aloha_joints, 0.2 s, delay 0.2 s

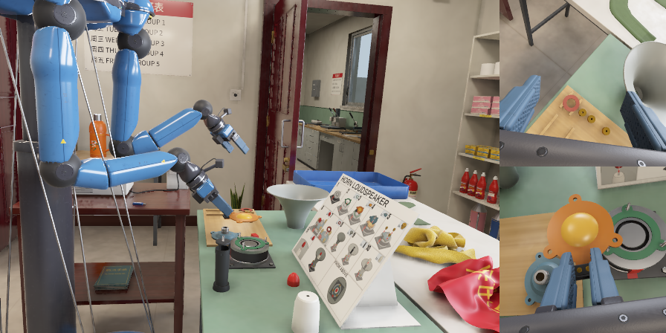R joints -42 -7 105 -19 -57 -153, 457 47 133, 66 24 -71, 34 -94 0, 20. L joints 25 -12 135 -10 -78 -160, 429 421 275, 56 45 -70, 70 -71 11, 94. Torso joints 747. Base. Camera 643 -1114 493, -10 98 -18, 99 11 5
[0.440, -0.210, 2.356, -0.170, -1.362, -2.796, 1.00, -0.738, -0.128, 1.830, -0.323, -0.987, -2.671, 0.21, 0.747, 0.000, 0.000, 0.000]

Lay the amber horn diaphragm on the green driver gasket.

[0.441, -0.210, 2.357, -0.168, -1.361, -2.798, 1.00, -0.722, -0.131, 1.831, -0.319, -0.983, -2.677, 0.00, 0.747, 0.000, 0.000, 0.001]
